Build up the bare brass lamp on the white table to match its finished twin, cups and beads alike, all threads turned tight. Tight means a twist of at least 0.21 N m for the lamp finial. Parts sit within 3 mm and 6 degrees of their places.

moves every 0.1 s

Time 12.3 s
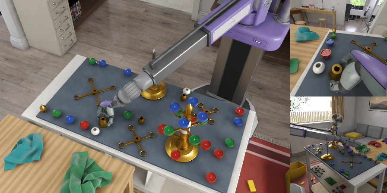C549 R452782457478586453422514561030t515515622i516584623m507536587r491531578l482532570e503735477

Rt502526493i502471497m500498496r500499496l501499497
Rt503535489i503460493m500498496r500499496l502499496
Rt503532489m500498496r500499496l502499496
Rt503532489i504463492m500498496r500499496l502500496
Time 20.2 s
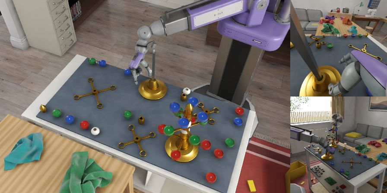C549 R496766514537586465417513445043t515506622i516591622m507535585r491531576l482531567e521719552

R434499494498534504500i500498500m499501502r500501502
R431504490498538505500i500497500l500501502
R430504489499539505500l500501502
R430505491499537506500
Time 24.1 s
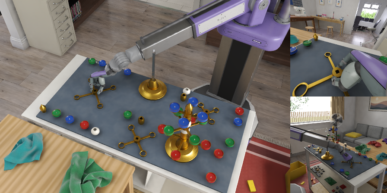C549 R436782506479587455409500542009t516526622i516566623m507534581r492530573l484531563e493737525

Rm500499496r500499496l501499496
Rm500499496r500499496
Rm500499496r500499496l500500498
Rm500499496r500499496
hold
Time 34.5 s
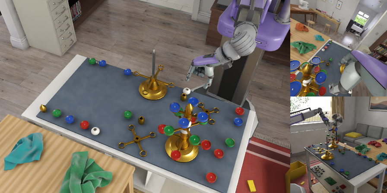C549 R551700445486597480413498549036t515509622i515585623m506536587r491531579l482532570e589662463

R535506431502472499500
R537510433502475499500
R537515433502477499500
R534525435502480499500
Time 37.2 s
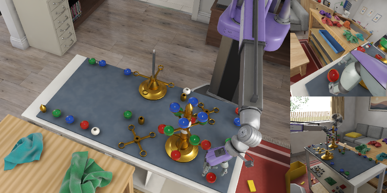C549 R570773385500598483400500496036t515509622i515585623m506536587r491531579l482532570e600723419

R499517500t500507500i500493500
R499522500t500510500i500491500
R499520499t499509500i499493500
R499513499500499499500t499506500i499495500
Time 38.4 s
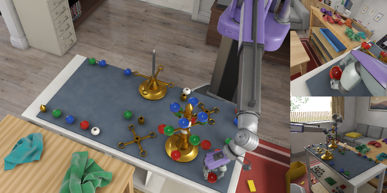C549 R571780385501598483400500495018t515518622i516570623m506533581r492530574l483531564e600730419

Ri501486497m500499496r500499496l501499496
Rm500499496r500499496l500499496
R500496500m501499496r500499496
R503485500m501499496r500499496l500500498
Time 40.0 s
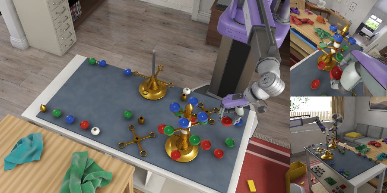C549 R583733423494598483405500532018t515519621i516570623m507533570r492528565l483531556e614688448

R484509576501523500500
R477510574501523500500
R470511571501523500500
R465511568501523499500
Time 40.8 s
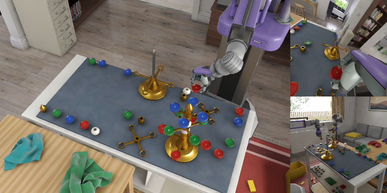C549 R557740477487598489440501580018t515519621i516570623m507533570r492528565l483531556e593694480

R450520556501520500500
R451525553501518500500
R456528546501514501500
R464529536501510501500
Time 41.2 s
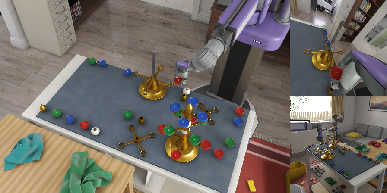C549 R540749496485599492458501591018t515519621i516570623m507533570r492528565l483531556e575700492

R475525524501506501500
R485519513
R492510505
R497505501
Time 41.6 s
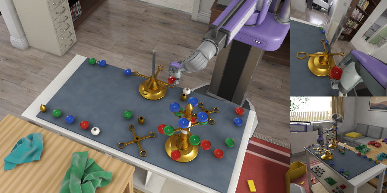C549 R535754501484598493462500592018t515519621i516570623m507533570r492528565l483531556e569706496

hold
hold
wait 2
R498505501
R498509502501500500500
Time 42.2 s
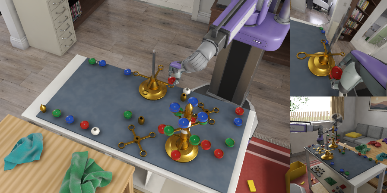C549 R535755501484598494462500592018t515519621i516570623m507533570r492528565l483531556e569706496

R498511502
R498511500
R499511500
R499511500
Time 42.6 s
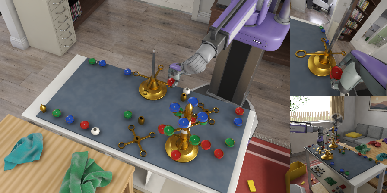C549 R534759502484598494462499592018t515519621i516570623m507533570r492528565l483531556e569709496

R499508500
hold
R499502499
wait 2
R499501499500499500500t501507499i501493499r500500499
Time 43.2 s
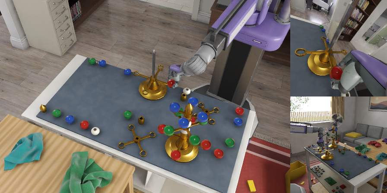C549 R534760502484598494462499592018t515519621i516570623m507533570r492528565l483531556e569711496

Rt499500500i500499500r500501500l500501500
R499502500500499500500t500499500i500501500r499500500l500500499
R499502500r500500499l500499500
Rt500499500i500501500r500499500l500499500
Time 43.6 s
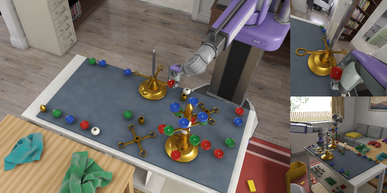C549 R534760502484598494461499592020t515517622i516571623m507533570r492529565l483531556e569711497

R500500499i500501500l500500501
R505492498500499500500t500495500i500505500m500500501r500500501
R512482495t500492500i500511500m500502505r500501505l500500502
R524476484500496500500t500494500i500511500m500501511r500501506l500500506
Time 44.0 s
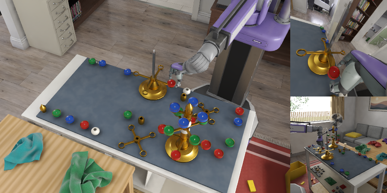C549 R537756501483598494460499591031t515511622i516580623m507534574r492529568l483531557e571708497

R534477472500494499500t500498500m499502511r500502509l500500510
R542482459500491499500m499502510r499502508l500501510
R545489452500490499500l500502508
R545496446500490500500
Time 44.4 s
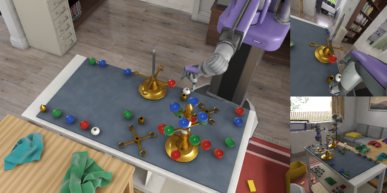C549 R553749486484598492450499586035t515510622i516585623m506535585r491531577l482532569e584702488

R544500444500490499500m500501502r500501501
R543504442499490499500l500500502
R540507442499490499500
R538512439499491499500
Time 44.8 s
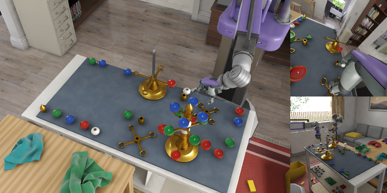C549 R568749468485598490441499580035t515510622i516585623m506536586r491532579l482532570e599702473

R534516438499493499500
R529521437499494499500
R524526437
R519529436500497499500
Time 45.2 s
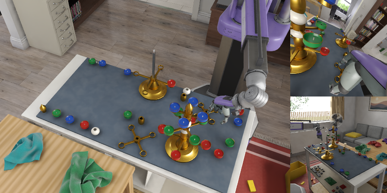C549 R581757442486598489434499575035t515510622i516585623m506536586r491532579l482532570e610708453

R514532436500498499500
R507533438499498499500
R501531444
R497526455499499500500
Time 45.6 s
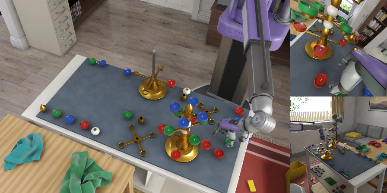C549 R584768421487599489433499574035t515510622i516585623m506536586r491532579l482532570e613718431

R495520466
R496513480
R497508490
hold
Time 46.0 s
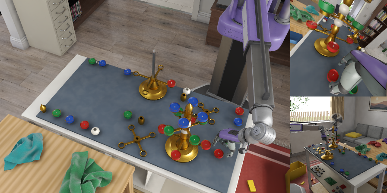C549 R583772413487598489433499574035t515510622i516585623m506536586r491532579l482532570e612723422

hold
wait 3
R499509499t500502500i500496500
R499516499t500506500i500492500
R499521499t500509500i500490500
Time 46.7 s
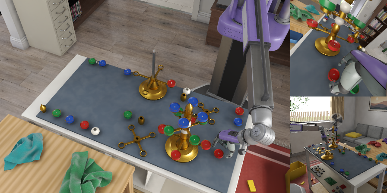C549 R583775413487598489433500574031t515512622i516581623m506536586r491532579l482532570e612725422

R499520500t499510500i499494500
R499514500i499495500
Rt500505500i500496500
Rt500495500
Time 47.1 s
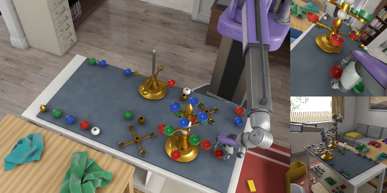C549 R583780413487598488433500574020t515521622i515575623m506536586r491532579l482532570e612729422

Rt501501499i501491499m500499498r500499497l500500498
Rt501508498i501486498m500498496r500499496l501499496
Rt501511498i501486498m500498496r500499496l502499496
Rt501515497i502485498m500498496r500499496l502500496
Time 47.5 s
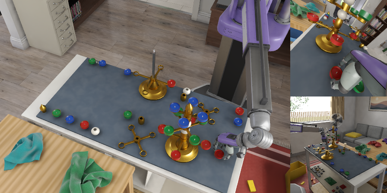C549 R583780413487598488433500574019t515518622i515570623m506535583r491531576l483531567e612729422

Rm500498496r500499496l501500496
Rt501517496i502485497m500499496r500499496l501499496
Rm501499496r500499496l501499496
Rt501514497i501486497m501499496r500499496l501500496
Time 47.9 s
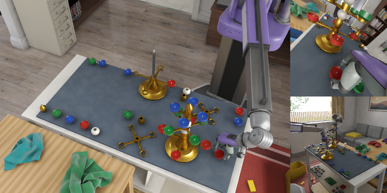C549 R583780413487598488433500574018t515519622i516570623m507533579r492530572l484530561e612729422

R499496501t501515497i501485497m500499496r500499496l500500497
R499487502m500499496r500499496l500500498
R500471505m500499496r500500496l500500498
R500456508t501516496m500500496r500500496
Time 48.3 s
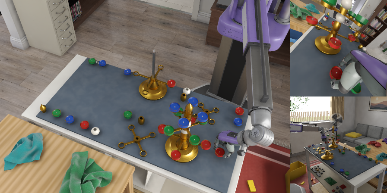C549 R583775414487598488432500574017t515519622i515570623m507532574r492529567l484530558e612725423

R499443512500499500500r500500496
R498436516500498499500
R495432519500497500500
R491432521500496500500
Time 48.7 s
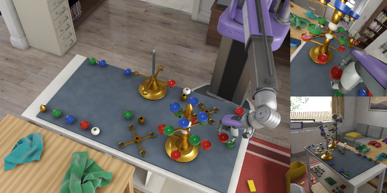C549 R583752419488598488431500572017t515519622i515570623m507532571r492528565l483531556e612705429

R486433524501494500500
R482436527501493500500
R476439532501491500500
R470445536500489500500
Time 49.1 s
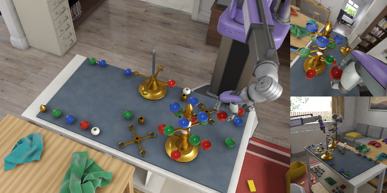C549 R577727429489599487425500566017t515519622i515570623m507532571r492528565l483531556e608683441

R462453540500487500500
R457461543500485500500
R451470545500484501500
R448479547500483501500
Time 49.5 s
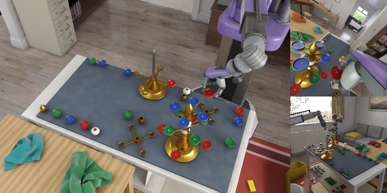C549 R562711445492599485414501551017t515519622i515570623m507532571r492528565l483531556e596669461

R445485548500482501500
R445489549500481500500
R444490549500480501500
R444492550500479501500
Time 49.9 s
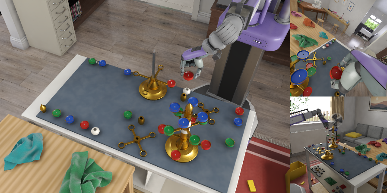C549 R542705463496599483404501528017t515519622i515570623m507532571r492528565l483531556e580665484

R444493551500479501500
R445494552500479501500
R446496552500479501500
R447497552500478501500t500515497i503484497m500500499
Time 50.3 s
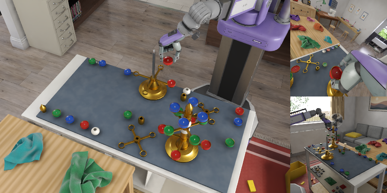C549 R522702482500599483400500501017t515519622i515570623m507532571r492528565l483531556e563663507

R447501553500477500500
R449506553500477500500
R453518551500478500500
R457532548500479501500
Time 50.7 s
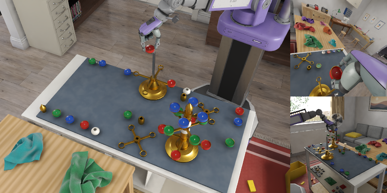C549 R503704501506598483404501472017t514519622i516570623m507532570r492528565l483531556e544664529

R465548542500482501500
R473558534500486501500
R480566527500489501500t502516497i501484497
R485570521501491500500
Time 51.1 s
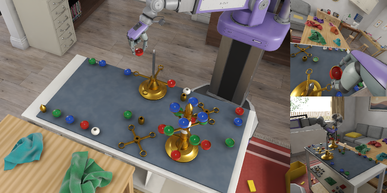C549 R492724515508598484412500453017t513519622i516570623m507532570r492528565l483531556e531680544

R490569516501494500500
R494565511501496500500t503515497
R496554508500497501500t503514497i502485497
R498540505t502513497
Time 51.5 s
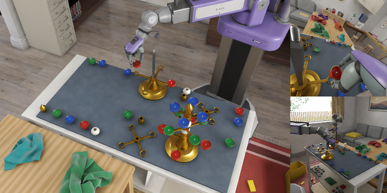C549 R489748520509598485415500447017t515519622i515570623m507532570r492528565l483531556e528700549

R499525502500499500500i502486498
R500513500t501515497i502485498
R499506499
R499503500t500513497i501486497
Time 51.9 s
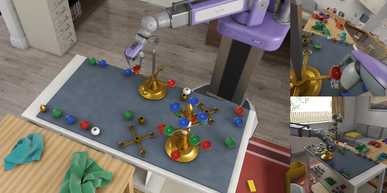C549 R489754521509598485416500446017t515518622i516569623m507532570r492528565l483531556e527705550

R499503500t500510498i501491498
Rt500507499i500494499
Rt501508499i501492499m500500501r500501499l500500502
Rt501514497i502487498
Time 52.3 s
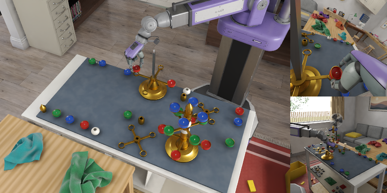C549 R489754521509598485416500446018t515518622i515570623m507532570r492529565l483531556e527705550

Rt501516496i502484497r500501498
Rt501517496i502484497r500500498l501500501
Rt501516497m500500499
Rt501515497l501500500
hold
R500502499
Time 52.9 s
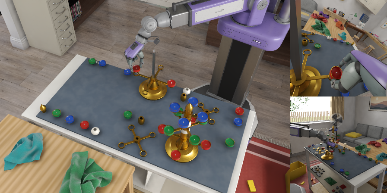C549 R489754521509598485416500446017t515519622i515570623m507532570r492529565l483531557e527705550

R499505499t501514497i502485497
R498509498
R498511499499500500500i502486498
R499512499t501516496i502484497
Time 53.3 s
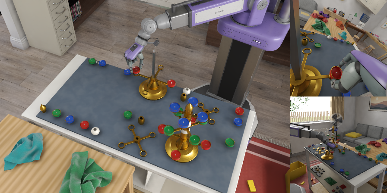C549 R489757521509598485416500446017t515519622i515570623m507532570r492529564l483531556e527707550

R499511499i502483497
R500510499t501514497i502485497
R500507499t501512498i502487498
Rt501511498i502488498
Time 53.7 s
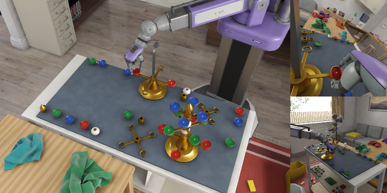C549 R489760521509598484416499446017t515519622i515570623m507532570r492529564l483531556e527710550

R499502499
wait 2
R500501499500501499500t500506499i500494499
Rt499500500i499500500r500500499
R500502499500501500500t500499500i500501500r500500499
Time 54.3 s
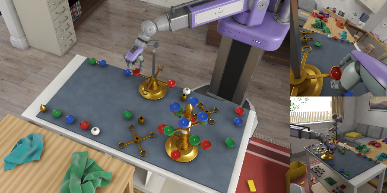C549 R489760521510598484415500447018t514518622i515570623m507532570r492529564l483531556e527710550

Rr499500500
Rt501499500i501500500r499500500
R499500500t500499500i500501500r500500499
R498491501t500495500i500505500m500500501r500500501l500500501
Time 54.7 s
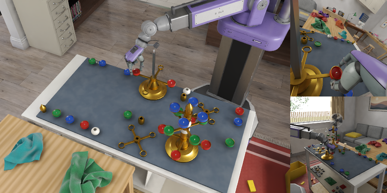C549 R489760521509598484415500447021t515516622i515572623m507532570r492529565l483531557e527710550

R496479502t500493500i500511500m500500503r500501505l499500505
R495463503t500492500i500512500m499502510r499501506l500499507
R495450503t500496500l500501509
R498438501t500499500m500503509r500501503l500501505
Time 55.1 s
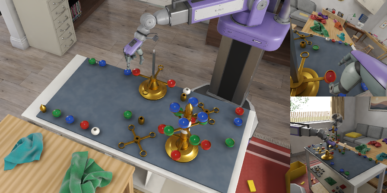C549 R488750522509598484415500447034t515509622i515583623m507533576r492530570l483530562e526700551

R501431497500501499500t501501500m500503508r500501503l500501503
R507430490r500501503l500501502
R514432483500501500500t500501500m500501504r500501503l500501502
R523440473500501500500r500501503l500501502
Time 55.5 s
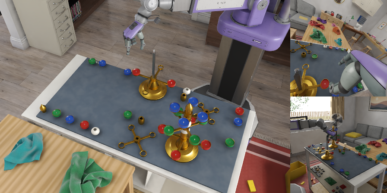C549 R489725521509598484415500448036t515509622i515585623m506536585r492531575l482531566e528679549

R531447463500502500500r500500503l500501504
R539461455
R544471449500502499500
R548484446500502499500
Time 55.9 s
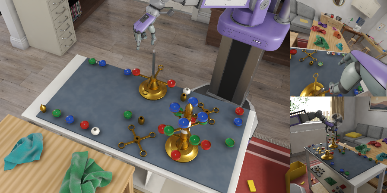C549 R503705505509598484413500450036t515510622i515585623m507536587r492531578l482532570e540665536

R548492445500502499500l500500501
R549499445500502500500
R549503445500502500500
R550506447499502500500
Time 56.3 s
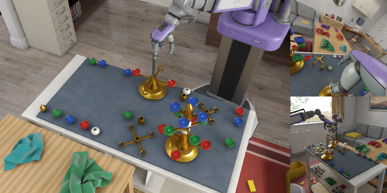C549 R522702485508599485412500453036t515510622i515585623m507536587r492531578l482532570e557664520

R552508448499502499500
R554509450499502499500
R555510452500502499500
R557512454500502500500
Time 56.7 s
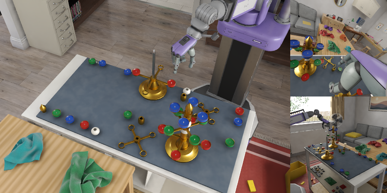C549 R543705467508598484410500456036t515510622i515585623m507536587r492531578l482532571e574666505

R558513458500502500500
R561514461500502499500
R562515464500502499500
R563516467500502499500
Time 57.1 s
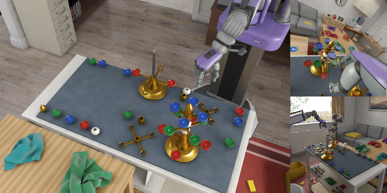C549 R566710452507599484409500458036t515510622i515585623m507536587r492531578l482532571e593670493

R565519471
R566520475499502499500
R568521480500502499500
R568522484500502499500
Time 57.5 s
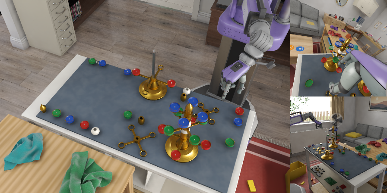C549 R588716444506598484408500461036t515510622i515585623m507536587r492531578l482532571e614675485

R568523488500502499500
R568526491500502499500
R568527493500502499500
R566531495500502499500
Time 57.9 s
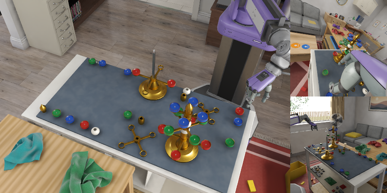C549 R617725439506598483407499464036t515510622i515585623m507536587r492531578l482532571e636682482

R564533496500502499500
R563537497
R562541499501502499500
R557545501501502499500
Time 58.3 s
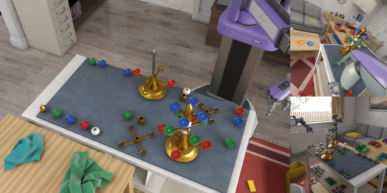C549 R642738439505598483406499466036t515510622i515585623m507536587r492531578l482532571e656692480

R553549503501502499500
R545548504500502499500
R536544505
R524534505500501499500
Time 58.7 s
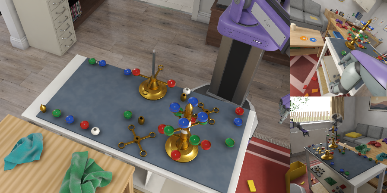C549 R659756440505598483405499469036t515510622i515585623m507536587r492531578l482532571e671706481

R514524504
R506513502
hold
hold
